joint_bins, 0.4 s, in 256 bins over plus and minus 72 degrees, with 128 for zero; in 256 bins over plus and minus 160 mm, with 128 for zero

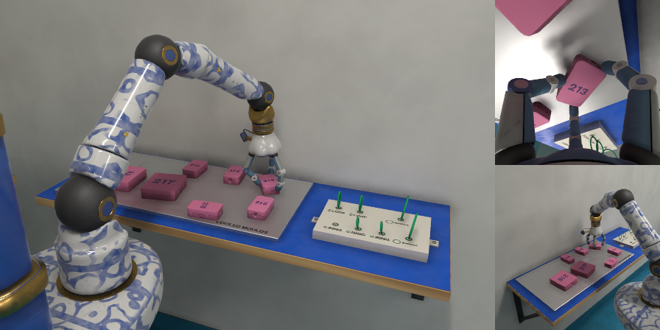R joints 3 40 -22 84 12 55 31, 577 -183 26, 5 -9 -100, 53 -84 10, 69, tips 0 -27 142, 48 19 146, -46 18 146. Torso joints 424. Base. Camera -530 -577 584, 85 35 -40, 38 -92 0

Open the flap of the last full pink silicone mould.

122 126 124 136 123 114 133 97 128 127 129 128 129 128 128 128 128 128 128 128 128
